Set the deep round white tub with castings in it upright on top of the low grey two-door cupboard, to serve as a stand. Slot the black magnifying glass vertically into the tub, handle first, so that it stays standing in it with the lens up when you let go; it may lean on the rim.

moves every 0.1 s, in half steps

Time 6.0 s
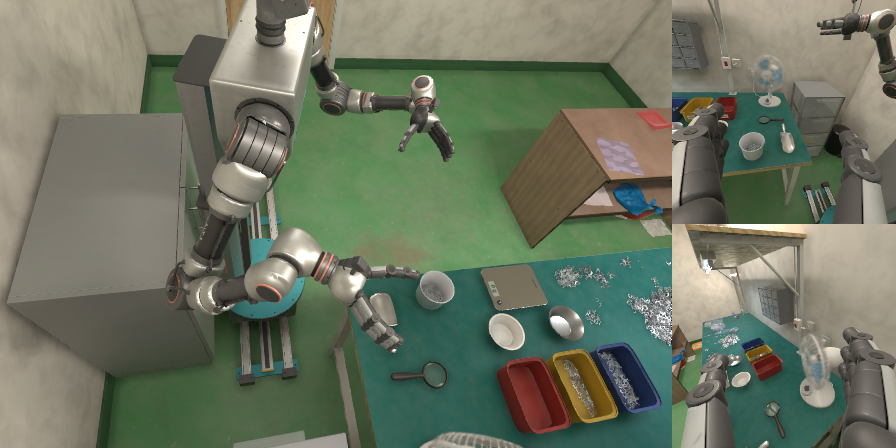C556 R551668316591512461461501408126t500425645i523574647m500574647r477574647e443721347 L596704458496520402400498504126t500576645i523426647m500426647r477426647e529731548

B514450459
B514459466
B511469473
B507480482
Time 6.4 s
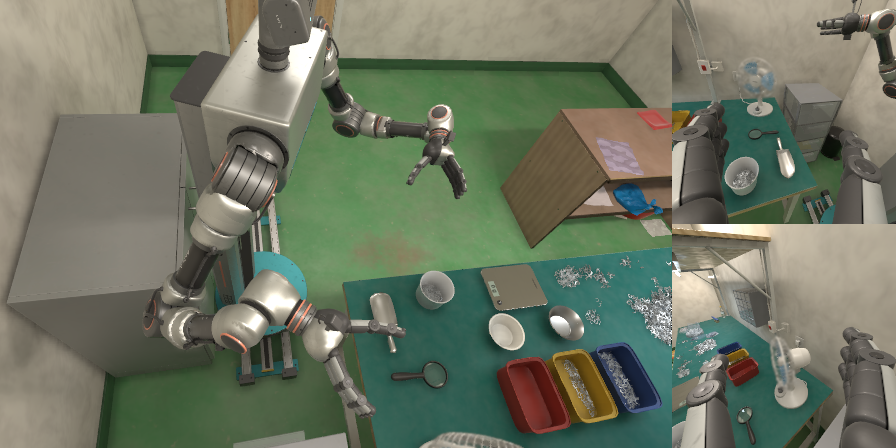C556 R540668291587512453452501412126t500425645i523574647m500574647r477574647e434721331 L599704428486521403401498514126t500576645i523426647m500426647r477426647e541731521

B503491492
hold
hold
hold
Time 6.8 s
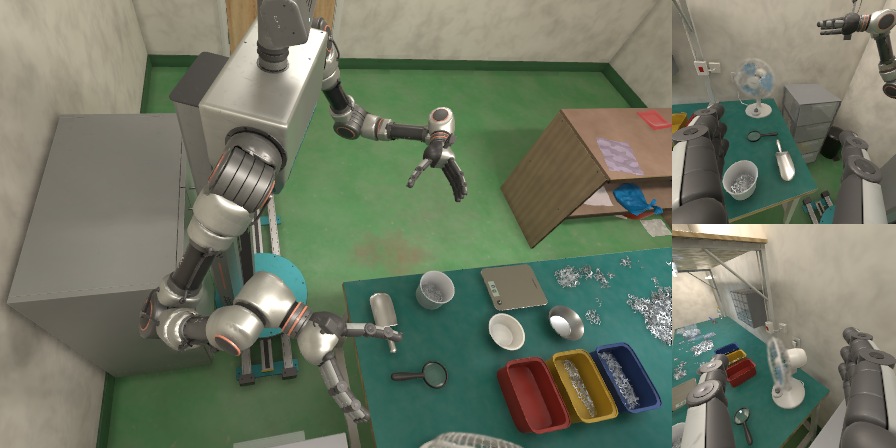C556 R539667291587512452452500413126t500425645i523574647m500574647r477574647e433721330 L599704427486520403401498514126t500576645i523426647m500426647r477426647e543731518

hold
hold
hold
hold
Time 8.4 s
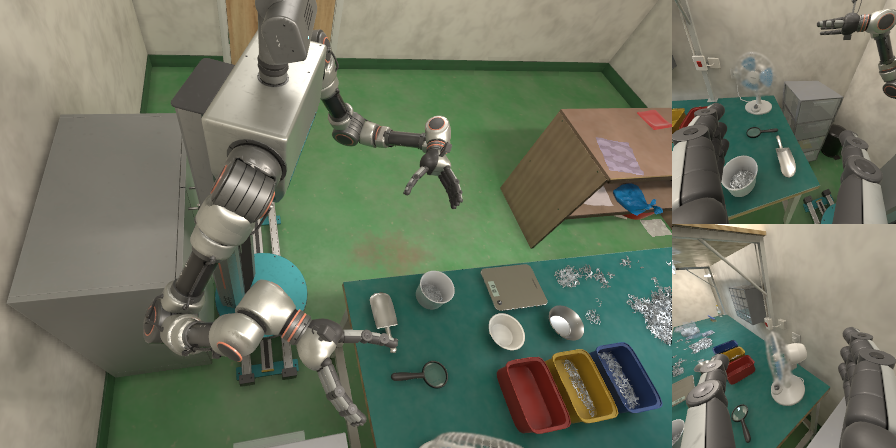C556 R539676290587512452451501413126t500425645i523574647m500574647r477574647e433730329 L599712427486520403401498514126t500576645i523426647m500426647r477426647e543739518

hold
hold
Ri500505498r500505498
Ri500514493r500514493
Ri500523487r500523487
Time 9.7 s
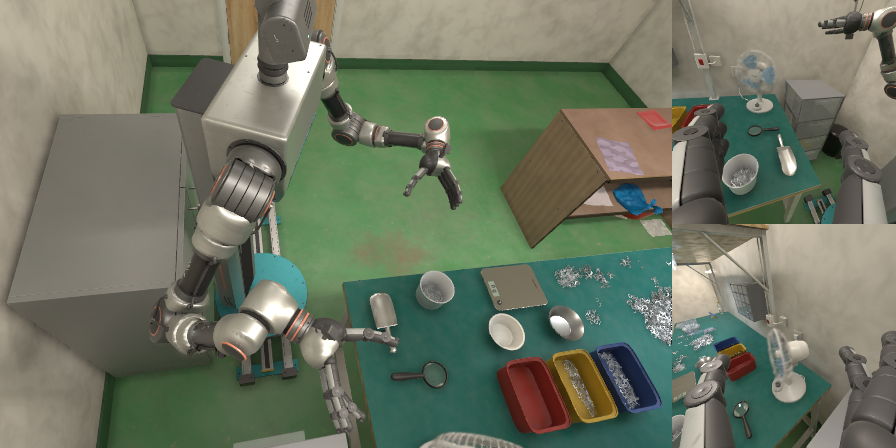C556 R541679292587515454453499412124t500428645i523602629m500570647r477602629e436732331 L599714426488522403401498512126t500576645i523426647m500426647r477426647e542739518

R542556536503490514500t500507500m500497500e531522515 L506530500508490502500
R550566542503488518500t500503501i500498502m500495502r500498502e516510503 L508536500510488502500
R552570544503486520500t500497499i500499500m500499499r500499500 L508542498510488502500
R556572543505484520500t500501499m500497499 L510546498512486501500
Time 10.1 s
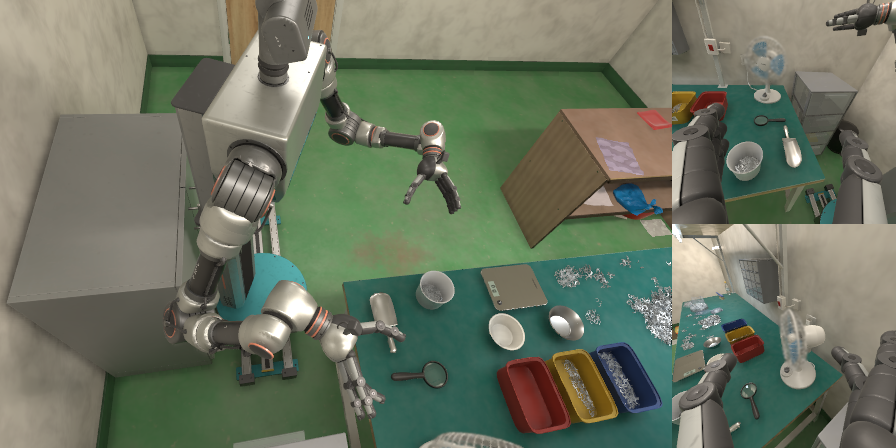C556 R552693301589526462461496408111t500434646i523601630m500562648r477601630e441736333 L601722426495528404400497504126t500576645i523426647m500426647r477426647e539740520

R558574543505484520500t500503499m500499499 L510552498512484501500
R558574543503484520500t500502500i500501499m500499500r500501499 L510554498514482501500
R558576541503486520500t500506501i500500501m500491501r500500501 L510554498514482501500
R558574537503486520500t500500501i500501500m500499500r500501500e543508488 L510554498514482501500e480508499
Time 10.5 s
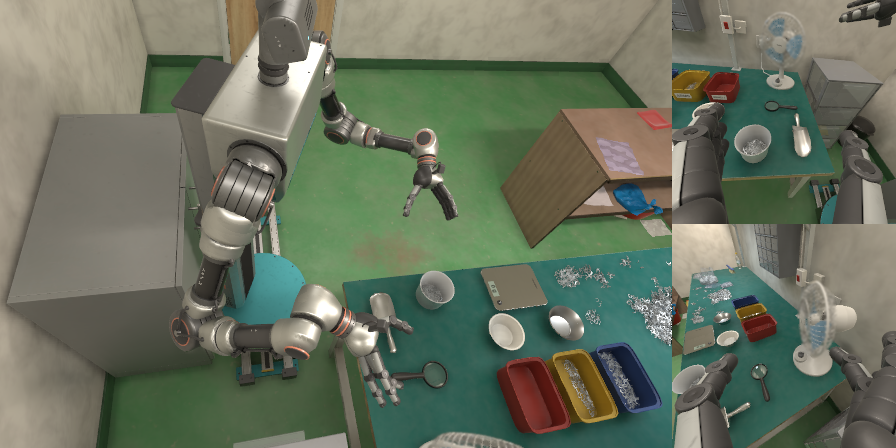C556 R565709310587540472472494404105t500437645i523603629m500559647r477603629e447736330 L604733426507537407400496491126t500576645i523426647m500426647r477426647e535742522

R560574535505484522500t500505501i500498502m500493501r500498502e547506488 L512554497514482501500e482508495
R562576533505484522500t500500499i500499500m500504499r500499500e549504486 L512552495514482501500e484506497
R562576531503484520500i500501499r500501499e551502485 L512554495514484503500e486506497
R561576527503484520500i500503498m500504499r500503498e555502487 L512554497512484503500
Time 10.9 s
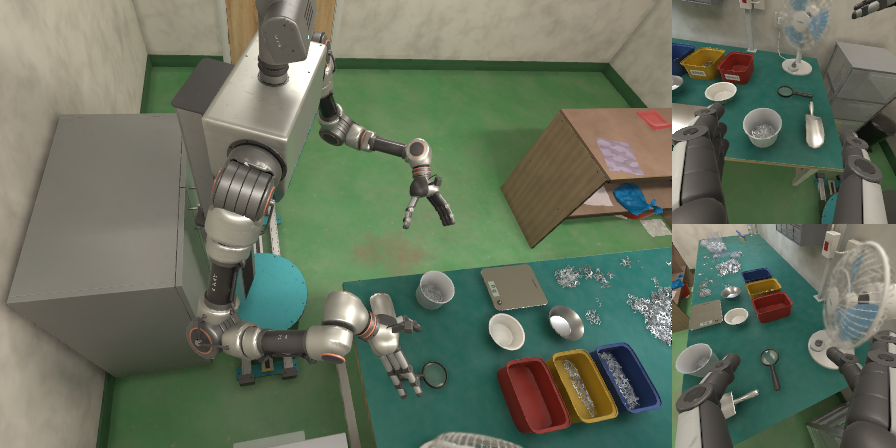C556 R578726317583554483484494401102t500439645i523599632m500559647r477599632e458738328 L606746425518547413403496478126t500576645i523426647m500426647r477426647e531743521

R563576523505484520500e562502489 L512554497512482501500
R567578519505486520500e566500491 L510554496514482501500
R567578515503486522500e570496493 L512556493514484501500
R569576511503484522500e572494495 L513556489512486501500
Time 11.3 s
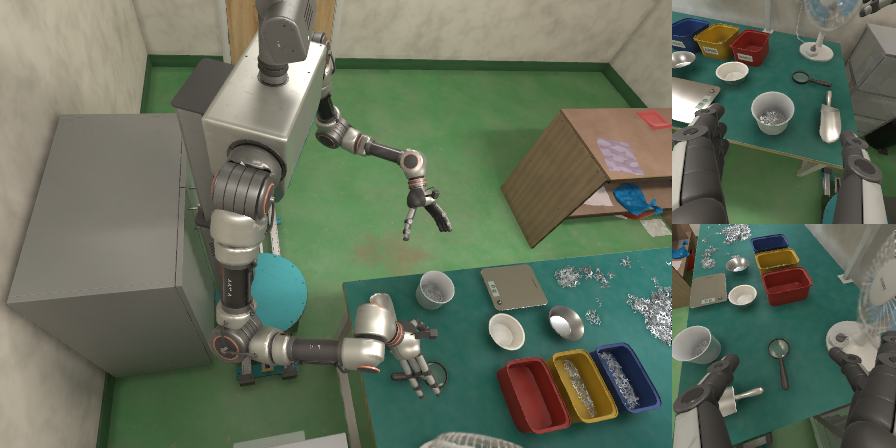C556 R593744321575566494496495400104t500438645i523602630m500560647r477602630e472738325 L609758424528555421406498465126t500576645i523426647m500426647r477426647e528745519

R569578509503484520500e574494498 L513558487510488502500
R566580507503486518500e572496504 L513558485510488502500
R562582507503488516500e569496511 L513556481508490502500
R556586507503490514500e561496517 L513550479
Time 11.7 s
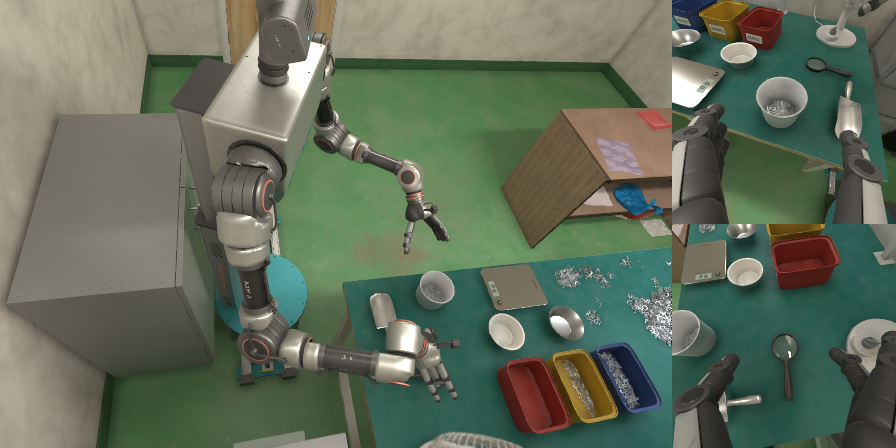C556 R607762323564576504508498400104t500438645i523602629m500560647r477602629e488737326 L612770421533561428409499458126t500576645i523426647m500426647r477426647e527746513

R550588506502492510500e553498523 L513544479502496500500
R540586506502496506500e543502526 L511538481
R530578505e533504524 L509532484
R522564503500500500500e523504521 L507524488502500500500
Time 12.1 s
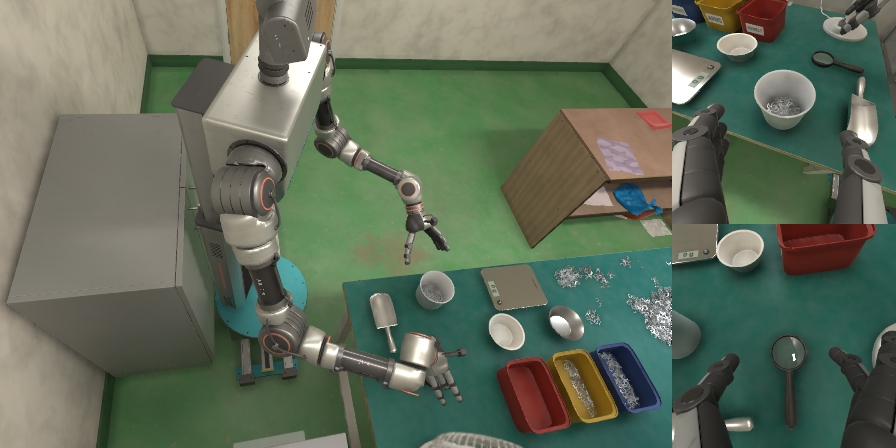C556 R616780324560580508512500401104t500438645i523602629m500560647r477602629e499736330 L615779416534561429410499456126t500576645i523426647m500426647r477426647e528746508

R514548501 L504518490
R506526500 L502510494
hold
L500500500
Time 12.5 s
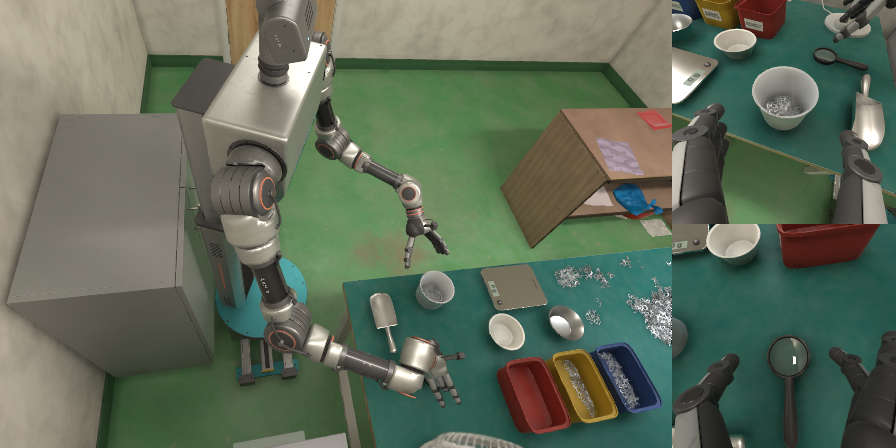C556 R618787324560580508513500401104t500438645i523602629m500560647r477602629e501737332 L615782415534562429410500456126t500576645i523426647m500426647r477426647e529746507

hold
R500502500 L502502498
R502514498 L506510490
R504526498 L509522478
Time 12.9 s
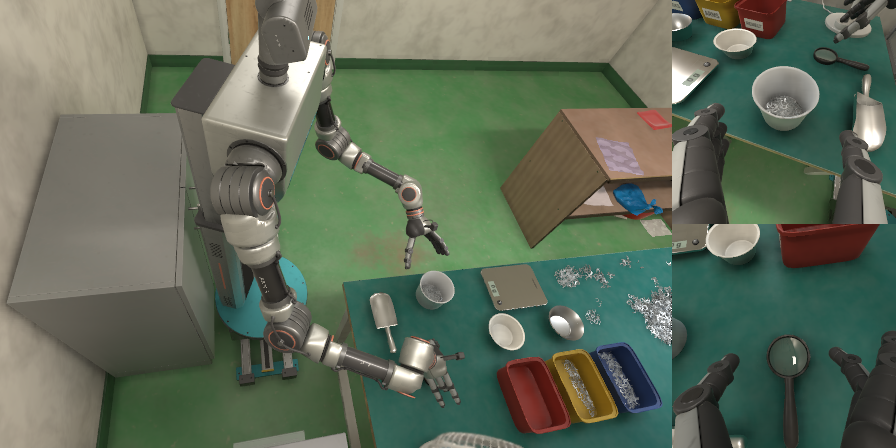C556 R618788324560580508512500401104t500438645i523602629m500560647r477602629e501737333 L616783414534562429410500456126t500576645i523426647m500426647r477426647e529746506

R506538496 L514534465
R506548496 L518542457
R508556496498502500500 L522544453
R508558496e521500519 L522542453
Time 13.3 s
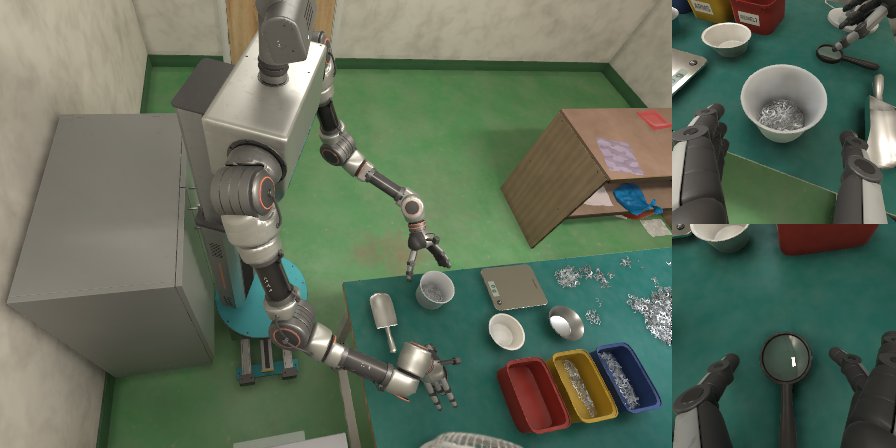C556 R620798323560580507512500401104t500438645i523602629m500560647r477602629e504736334 L619791405534562429410500456126t500576645i523426647m500426647r477426647e534745497

R504550498e519500519 L520534457500498498500
R500540498e515498513 L518526463
R500532498e512498507 L516520467
R500524500e510500506 L513516473500500500500
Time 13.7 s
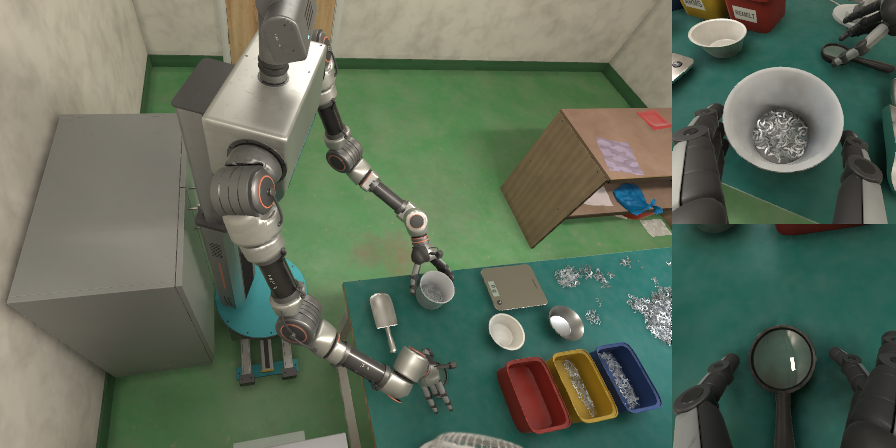C556 R620807323560580507512500401104t500438645i523602629m500560647r477602629e508736337 L623797396535561429410500456126t500576645i523426647m500426647r477426647e539741487

R500514500e506500504 L507510486
Re502500502
L500500500
hold
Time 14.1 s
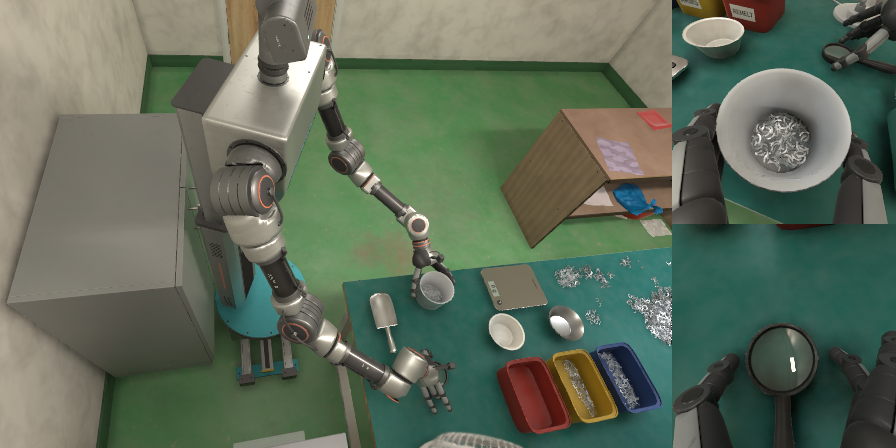C556 R620809323560580507512500401104t500438645i523602629m500560647r477602629e509736338 L624799395535561429410500456126t500576645i523426646m500426647r477426647e541740485

Rt500505500m500497500 Lt500497500i500503500m500503500r500503500
Rt500507500m500495500 Lt500495500i500505500m500505500r500505500
Lt500495500i500505500m500505500r500505500
Rt500504500m500494500 Lt500496500i500505500m500504500r500504500
Rm500494500 Lt500496500i500505500m500505500r500505500
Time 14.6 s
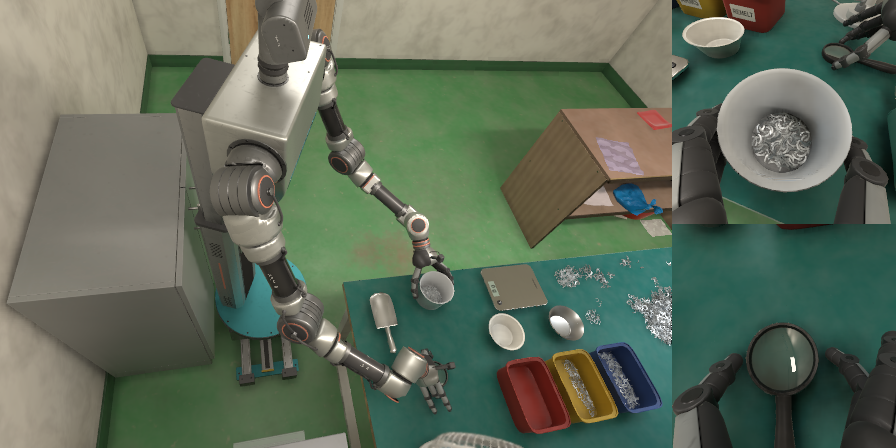C556 R620809323560580507512500401094t500442644i523602629m500555646r477602629e508736338 L624799395535561429410500456117t500569645i523434647m500434647r477434647e541740485

Rt500503500m500494500 Li500505500m500504500r500504500
Rt500504500m500494500 Lt500497500i500505500m500504500r500504500
Rm500494501 Lt500497500i500505500m500504500r500504500
Rt500504501m500494501 Lt500497500i500499500m500504500r500504500
Rt500504501m500494501 Lt500497500i500498500m500504500r500504500
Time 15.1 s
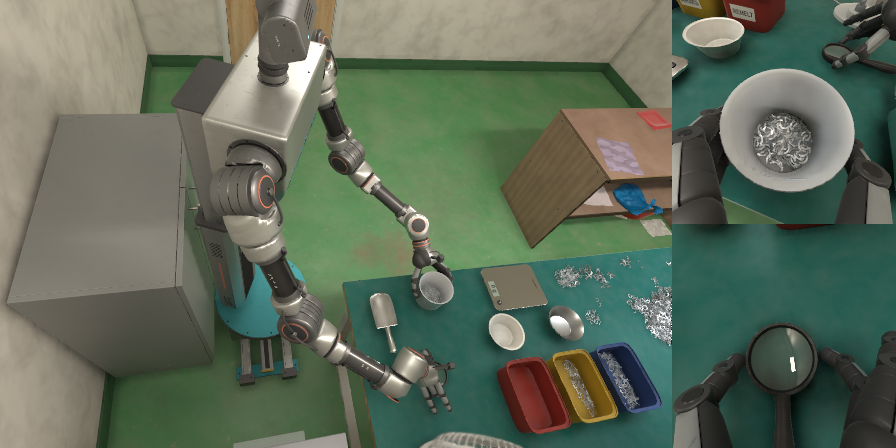C556 R620809323560580507511500401087t500445645i523602629m500550647r477602629e508736338 L624799395535561429410500456108t500565645i523437647m500440647r477440647e541740485

Rt500504500 Lt500497500m500504500r500504500
Rt500505500m500495500 Lt500496500m500504500r500504500
Lt500501500m500499500r500504500
Rt500504500m500495500 Lr500504500
Rt500505500m500495500 Lr500504500
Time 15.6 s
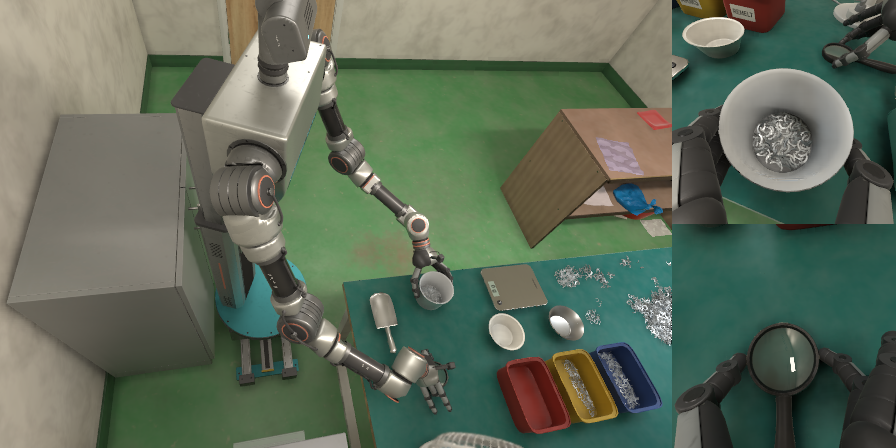C556 R620809323560580507512499401081t500448645i523602629m500547647r477602629e508736338 L624799395535561429410500456107t500565645i523436647m500440647r477445647e541740485

Rt500500501 Lr500504500
R500504500500500502500t500503500i500499501m500494500r500499501 Lt500498500r500499500
Rt500508500i500495504m500487499r500495504 Lt500493500i500503500m500502500r500501500
Rt500512500i500494505m500482499r500494505 Lt500488501i500505501m500505500r500504500
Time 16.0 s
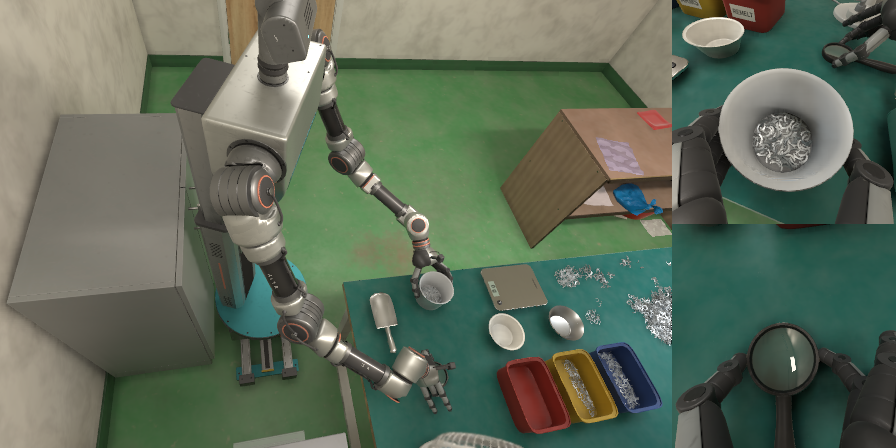C556 R620809323560580507512500401079t500449645i523599632m500546646r477599632e509736338 L624799395535561429410500456104t500563645i523437647m500441647r477445647e541740485

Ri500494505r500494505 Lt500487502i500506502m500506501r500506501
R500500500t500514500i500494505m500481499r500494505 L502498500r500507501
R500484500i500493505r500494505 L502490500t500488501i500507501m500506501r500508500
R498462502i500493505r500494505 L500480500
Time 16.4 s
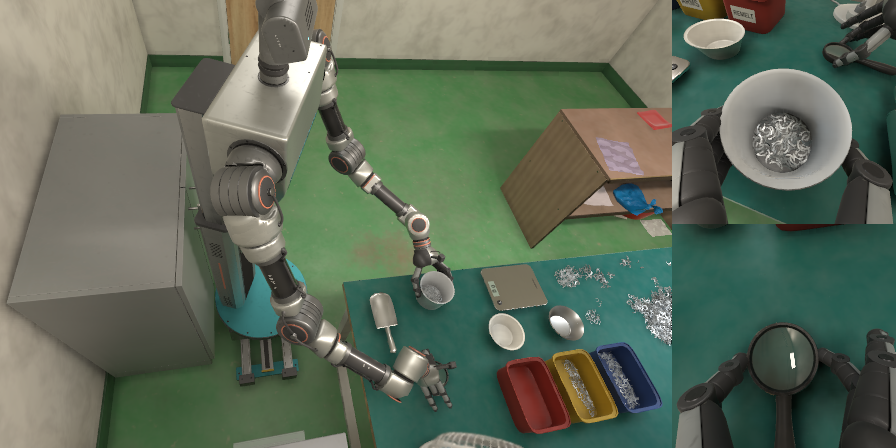C556 R620807323559580506511499401077t500450645i523592638m500545647r477594637e508736337 L624797394535561429410500456101t500561646i523439647m500442647r477447647e541740486

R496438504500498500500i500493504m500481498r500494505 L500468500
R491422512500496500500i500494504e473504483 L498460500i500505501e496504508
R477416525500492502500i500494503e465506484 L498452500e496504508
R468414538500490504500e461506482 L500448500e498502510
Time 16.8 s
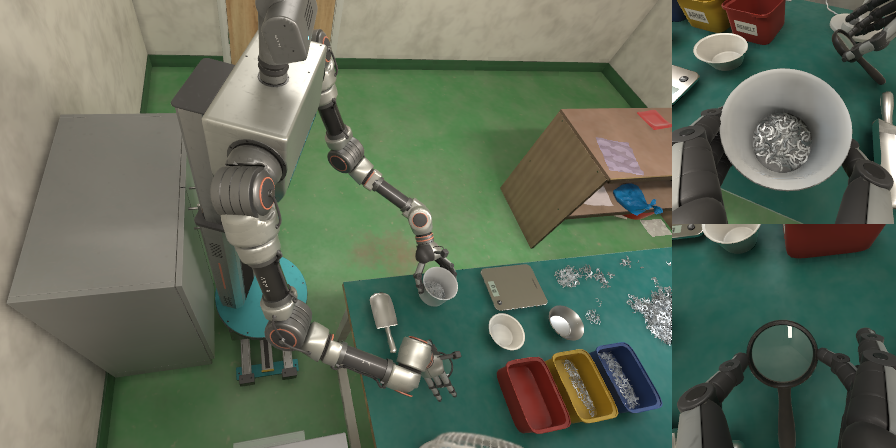C556 R617790327558581508515499401077t500450645i523584642m500545647r477588641e501737334 L624788394535561429410500456101t500561645i523439647m500442647r477447646e540741488

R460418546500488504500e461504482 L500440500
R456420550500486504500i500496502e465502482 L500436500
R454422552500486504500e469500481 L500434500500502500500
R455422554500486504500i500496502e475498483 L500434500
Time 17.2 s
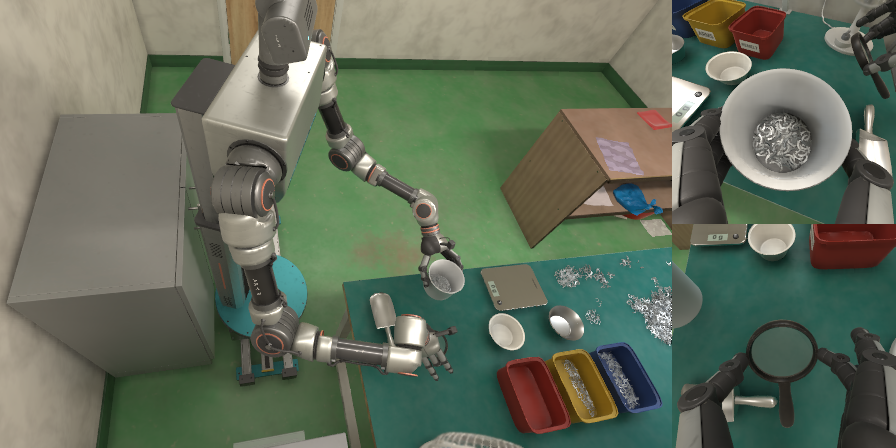C556 R607773338555582513524499403077t500450645i523580644m500545647r477587641e493738330 L624774394535561429410500456101t500561645i523439647m500442647r477447646e541741490

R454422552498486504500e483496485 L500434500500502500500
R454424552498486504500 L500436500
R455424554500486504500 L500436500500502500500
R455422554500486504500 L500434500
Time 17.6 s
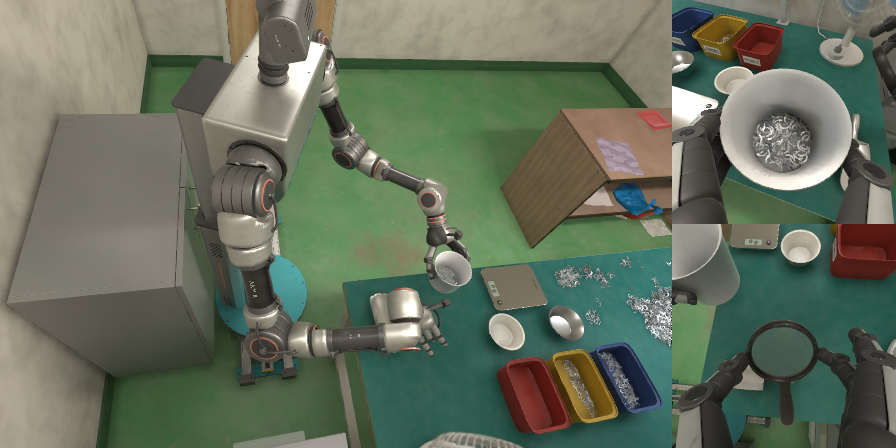C556 R597757350552584516533498406077t500450645i523579645m500545647r477587641e490737327 L624760395534562429410500457101t500561645i523439647m500442647r477447646e544740492

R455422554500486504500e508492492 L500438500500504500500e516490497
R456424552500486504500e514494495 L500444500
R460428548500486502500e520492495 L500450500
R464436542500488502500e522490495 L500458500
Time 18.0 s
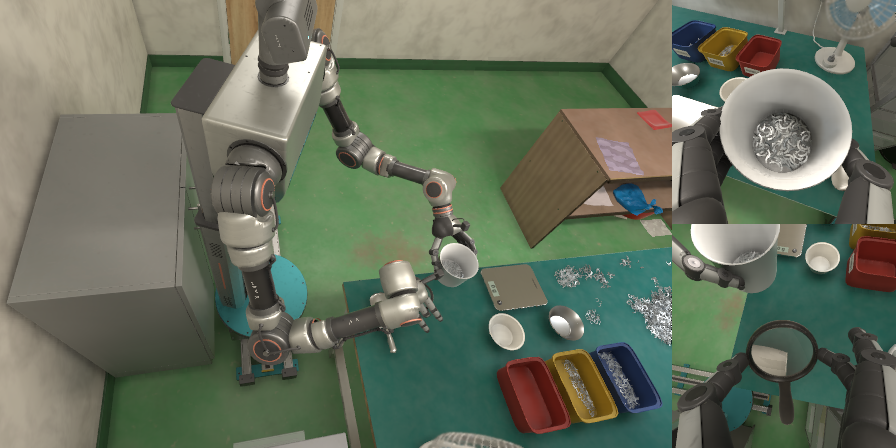C556 R588741361549585521542498409077t500450645i523579645m500545647r477587641e492735325 L624749395533562428409500459101t500561645i523439647m500442647r477447646e547738491

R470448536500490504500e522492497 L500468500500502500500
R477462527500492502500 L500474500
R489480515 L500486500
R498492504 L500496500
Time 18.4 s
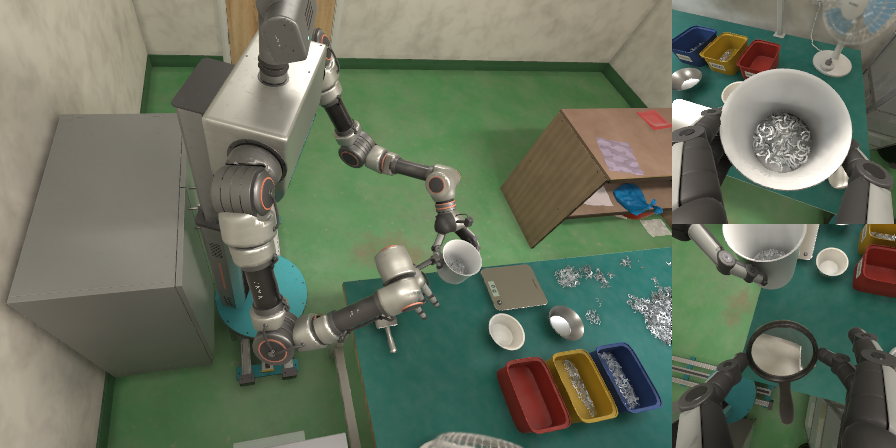C556 R584734366547585522546498411077t500450645i523579645m500545647r477587641e495734324 L624744395532562428409501459101t500561645i523439647m500442647r477447646e549737491

hold
hold
hold
B500500495
B500501485
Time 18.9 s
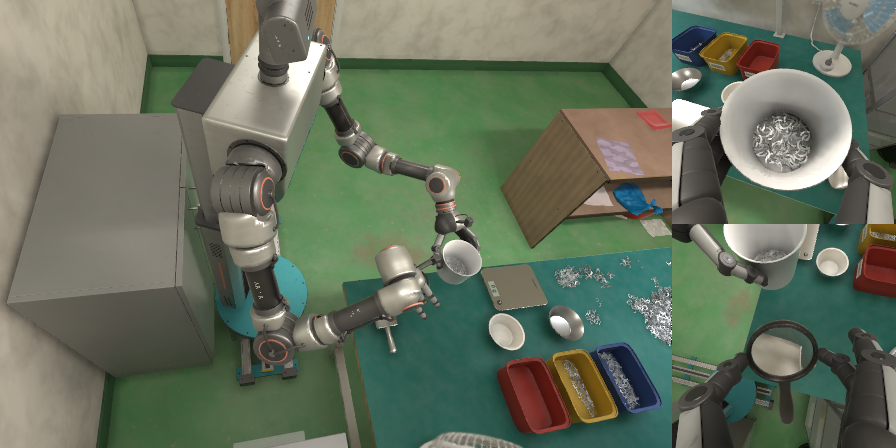C556 R584734365547585522545498411077t500450645i523579645m500545647r477587641e495734324 L624744394532562428408500460101t500561645i523439647m500442647r477447646e549737491

B500501473
B500501463
B500501454
B499502445
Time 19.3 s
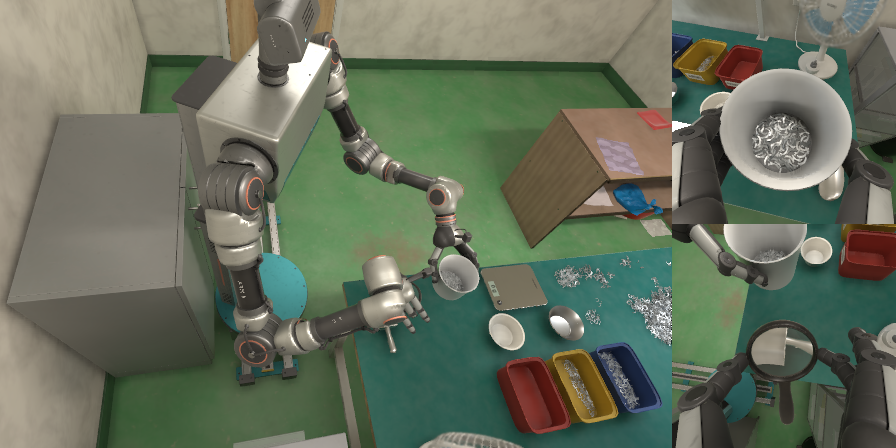C556 R576734354549585517536498407077t500450645i523579645m500545647r477587641e482734323 L618744378524562425405500470101t500561645i523439647m500442647r477447646e554737482

B499502438
B499502432
B498502427
B498502423
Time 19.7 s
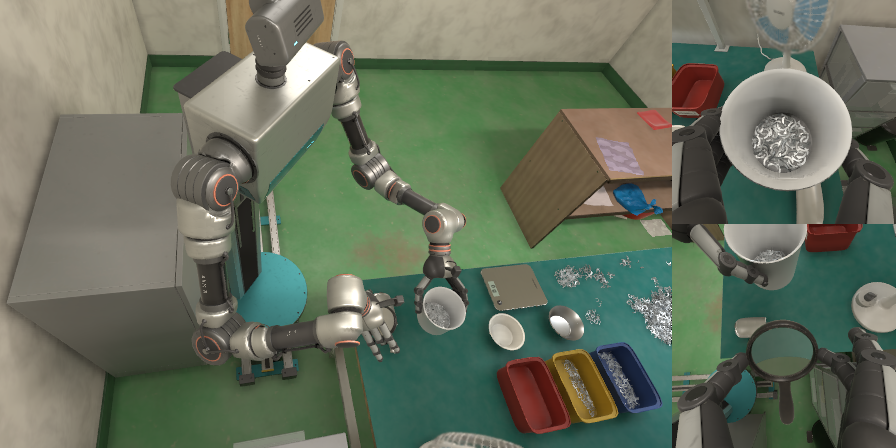C556 R556734335552585507516498401077t500450645i523579645m500545647r477587641e458734324 L602744351508562422401500490101t500561645i523439647m500442647r477447646e560737466

B499502421
B498502421
B498502422
B498502425
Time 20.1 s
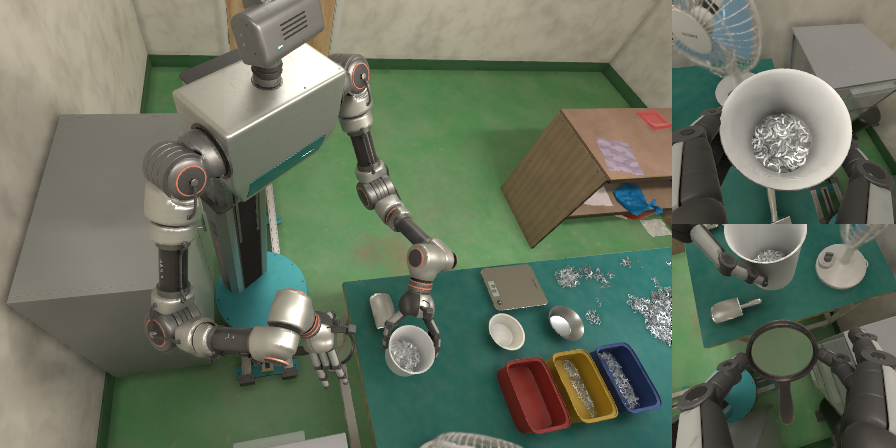C556 R527734319552585495492498400077t500450645i523579645m500545647r477587641e430734331 L576744323490562422401500514101t500561645i523439647m500442647r477447646e563737444

B498501429
B498501434
B498501441
B499501450
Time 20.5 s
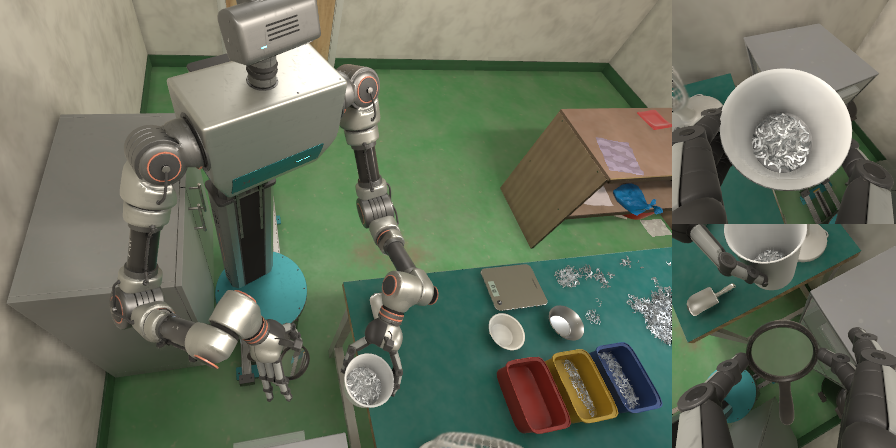C556 R501734311550585484472498404077t500450645i523579645m500545647r477587641e408734342 L549744304474562426406501533101t500561645i523439647m500442647r477447646e561737426

B499500459
B499500469
B500501479
B500500490
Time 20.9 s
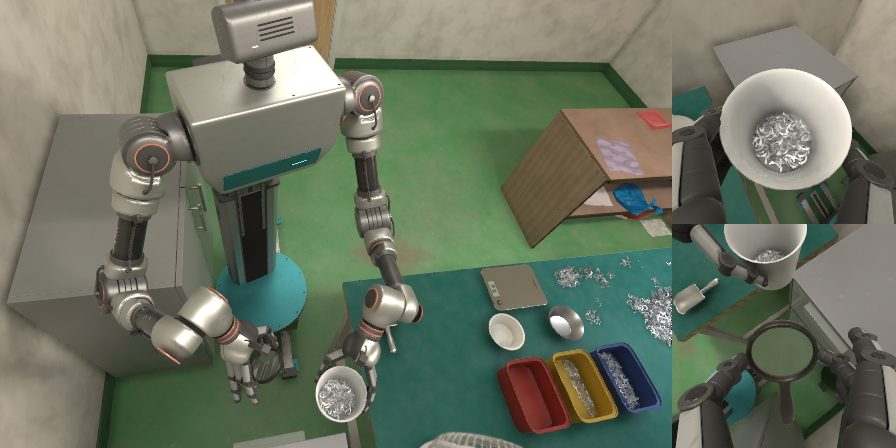C556 R487734309548585479463498407077t500450645i523579645m500545647r477587641e398734349 L535744298467562429409501543101t500561645i523439647m500442647r477447646e559737418

B498500495
B493502491
R498498502 B487504482
B481506472
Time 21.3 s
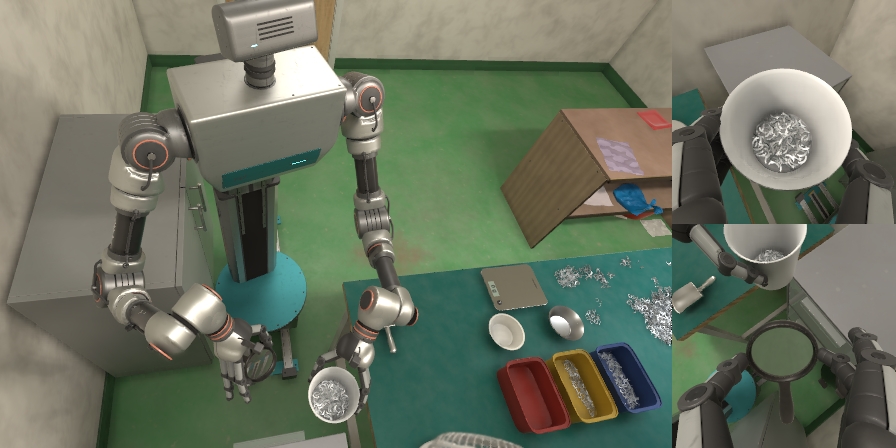C556 R483735310547585478460498408077t500450645i523579645m500545647r477587641e394734354 L530745298464562430411500545101t500561645i523439647m500442647r477447646e557737418

R496496506500500500500 B474508463
B468509455
B462509448
B456509442
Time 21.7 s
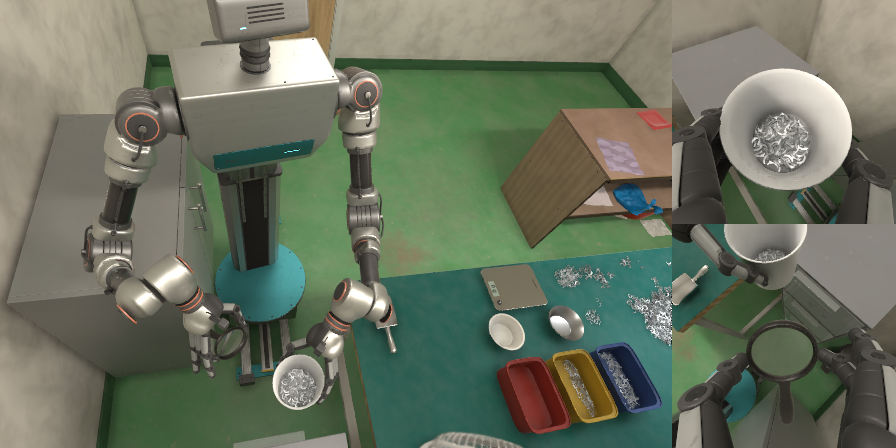C556 R462734324544585472448499414077t500450645i523579645m500545647r477587641e380734378 L508745305456562435418500557101t500561645i523439647m500442647r477447646e550737420

B450508436
L498496504 B445506430
B440503426
B437500423
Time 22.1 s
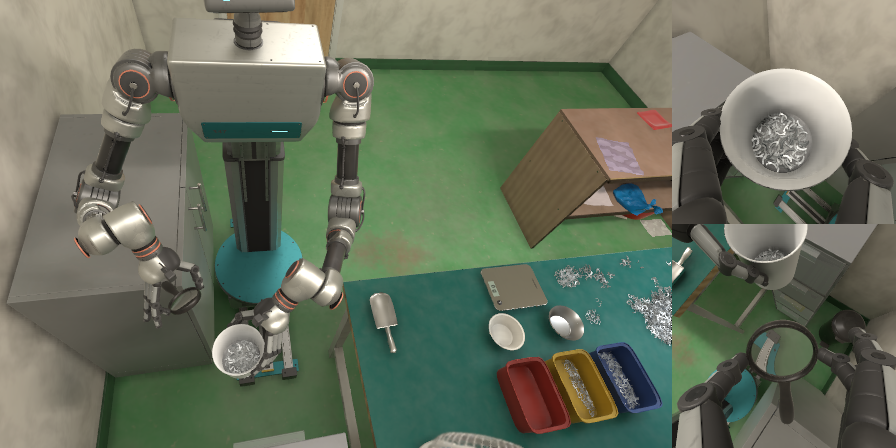C556 R429734351537585463432499427077t500450645i523579645m500545647r477587641e361734421 L470744323443562446431500573101t500561645i523439647m500442647r477447646e535737427

B435497421
B434492419
B434488418
Li500504500r500507501 B435485419
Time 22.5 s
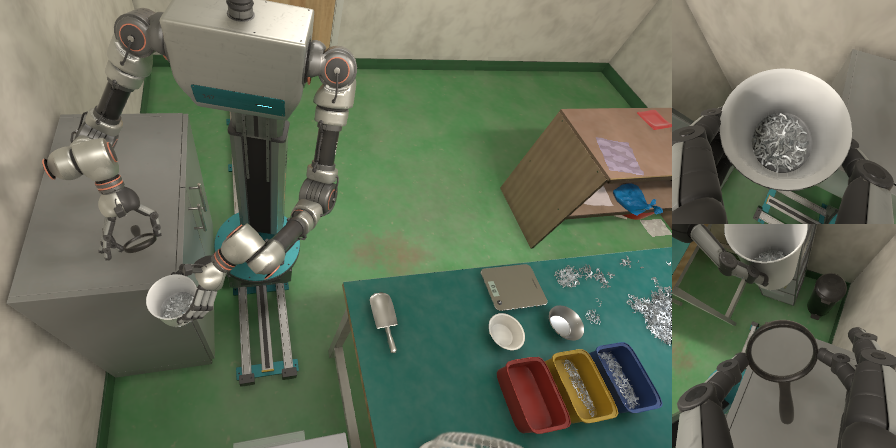C556 R393734392527585455416499446077t500450645i523579645m500545647r477587641e343734476 L425744355432562461451500587101t500561645i523439647m500442647r477447646e514737439

B438481421
B442478423
B447476427
B452475432
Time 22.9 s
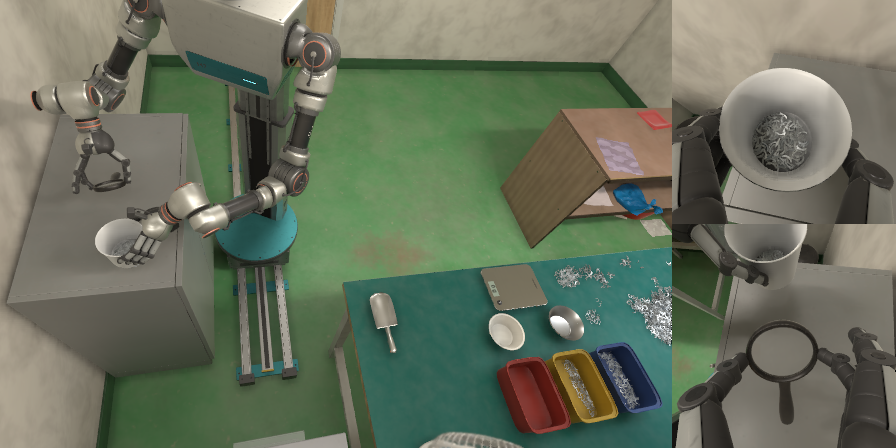C556 R361734437516585450406499467077t500450645i523579645m500545647r477587641e333734531 L384744394424562478472501596101t500561645i523438646m500442647r477447647e490737455

B458475437
B464476443
B470479450
B476481457
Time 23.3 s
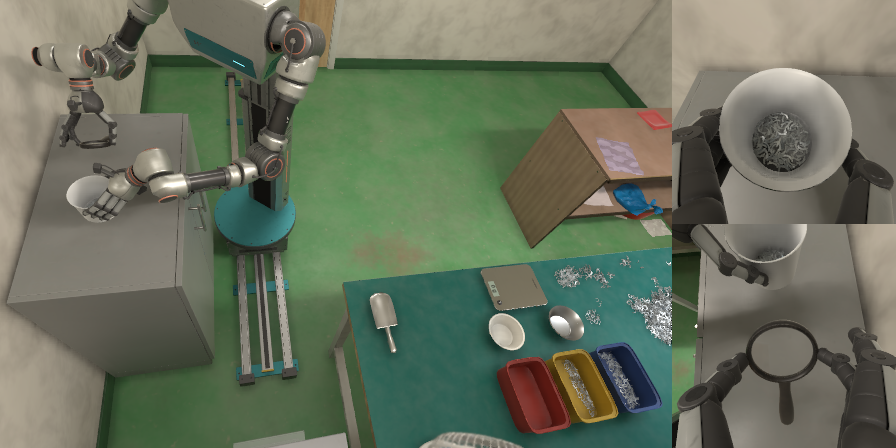C556 R341734474507585448401499484077t500450645i523579645m500545647r477587641e330734571 L356744427422562491490501599101t500561645i523438646m500442647r477447647e471737468

B482484465
B486488474
B491492483
B496495492
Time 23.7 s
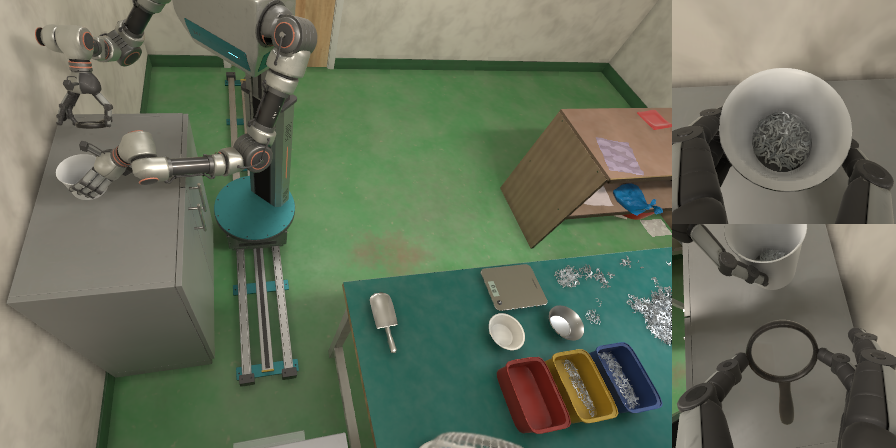C556 R333734492503585448400499492077t500450645i523579645m500545647r477587641e330734589 L344744444421562498498501600101t500561645i523438646m500442647r477447647e462737475

hold
hold
hold
hold
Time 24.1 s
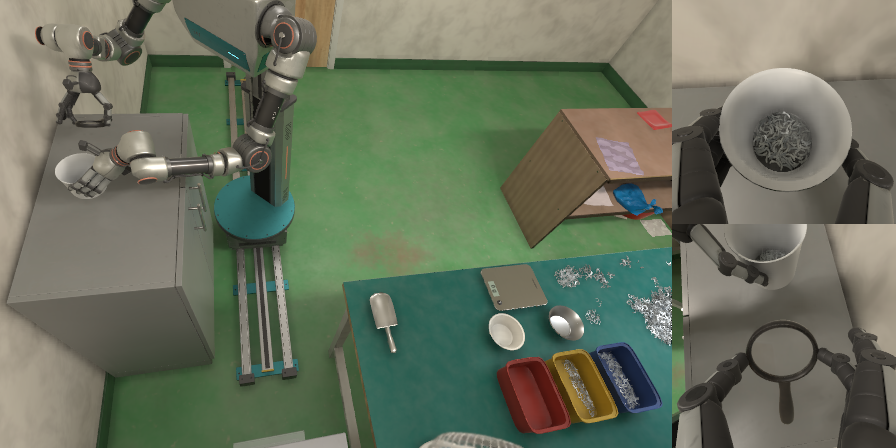C556 R332734491502585448400498493077t500450645i523579645m500545647r477587641e329734590 L343744443421562499498500600101t500561645i523438646m500442647r477447647e462737475

hold
hold
hold
hold
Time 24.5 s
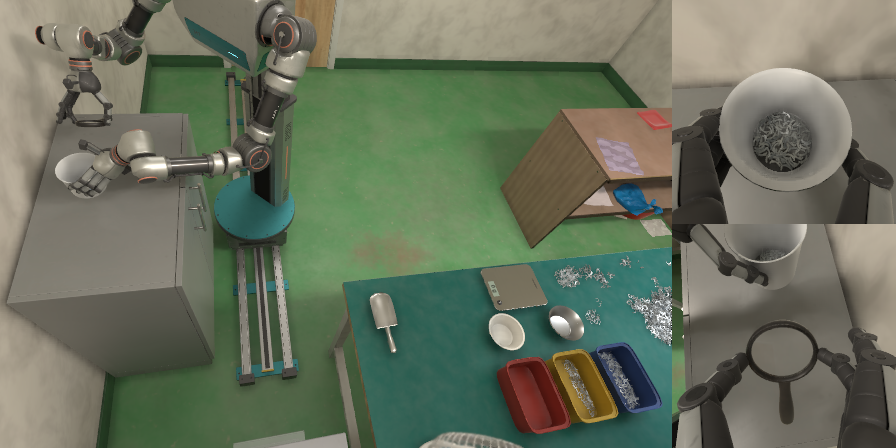C556 R332734492502585448400498493077t500450645i523579645m500545647r477587641e329734590 L343744444421562499499501600101t500561645i523438646m500442647r477447647e462737475

R501490488500498500500e481486489 L511502485
R501482474500494500500e467474476 L523504471
R502474460502492500500e472474455 L534506454
R504468450502490500500 L541508444500498500500
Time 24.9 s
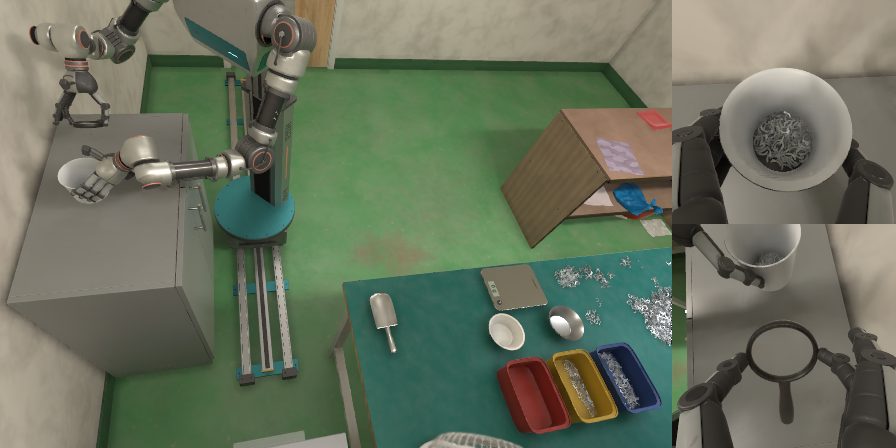C556 R332731487504586448401499489077t500450645i523579645m500545647r477587641e325730585 L347745438421562498499501600101t500561645i523438646m500442647r477447647e465736473

R503460440502486500500 L549510434
R503456434502484500500e468454427 L555514427500498502500e533496478
R503452430502484500500e470450425 L553520429500498502500e529498483
R501452430500486500500 L545528440e525498487
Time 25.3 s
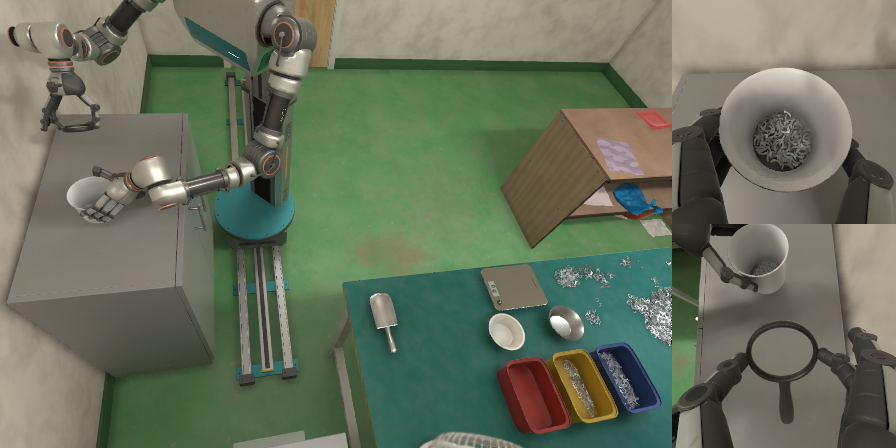C556 R333722473510587451402499478077t500450645i523579645m500545647r477587641e319721568 L358749423421561498497500600101t500561645i523438646m500442647r477447647e472735468

R503452430500486498500 L528540461500498500500
R505454432500486498500e491448430 L513548483
R503460440500486500500e483444445 L504546498
R499464448500488500500 L500532502
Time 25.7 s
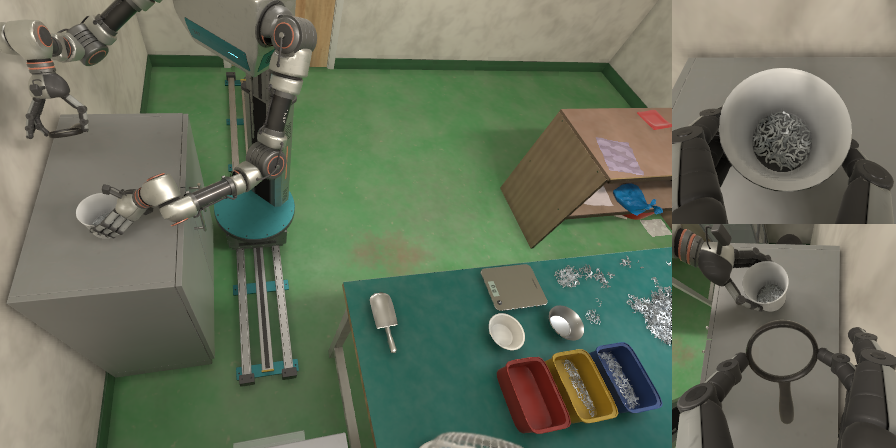C556 R333712458516587453405500468077t500450645i523579645m500545647r477587641e317710553 L362758417421561497496500600101t500561645i523438646m500442647r477447647e474736468

R500470460500492500500 L500522502
R503478470498494500500 L500514500
R501488484 L502508500
hold
